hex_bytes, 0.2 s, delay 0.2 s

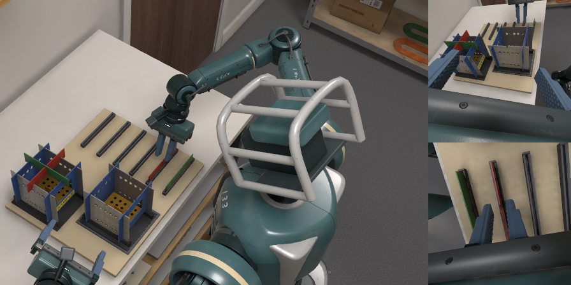R 33 1338 1021, -14 95 -28, -86 2 51, 20. L -139 1145 630, 15 38 91, 86 41 -31, 110. Base. Camera 1416, 10 78 62, 99 -13 0

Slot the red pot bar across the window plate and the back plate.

7E47FF84C7CB7FE7EED21800800800800800800000800800800
